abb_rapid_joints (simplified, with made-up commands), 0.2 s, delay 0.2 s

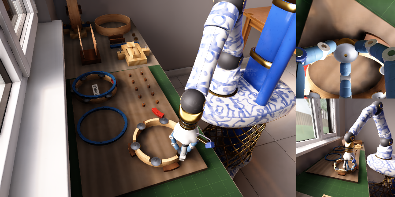R joints -33 28 10 110 -7 42 45, 390 281 69, 0 0 -100, 100 2 0, 33, tips 0 -25 147, 21 12 146, -21 12 147. Torso joints 443. Base. Camera 667 697 758, -23 -71 -67, -95 30 1
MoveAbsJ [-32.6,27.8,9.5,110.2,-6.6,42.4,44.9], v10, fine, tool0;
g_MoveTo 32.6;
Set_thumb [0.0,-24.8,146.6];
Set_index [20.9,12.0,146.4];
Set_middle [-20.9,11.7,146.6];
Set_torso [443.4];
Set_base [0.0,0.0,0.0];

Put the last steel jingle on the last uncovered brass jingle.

MoveAbsJ [-32.5,28.4,9.4,110.4,-6.8,41.6,44.8], v20, fine, tool0;
g_MoveTo 17.6;
Set_thumb [0.0,-21.2,145.5];
Set_index [16.8,9.6,144.8];
Set_middle [-16.2,9.0,144.7];
Set_base [0.0,0.1,0.0];
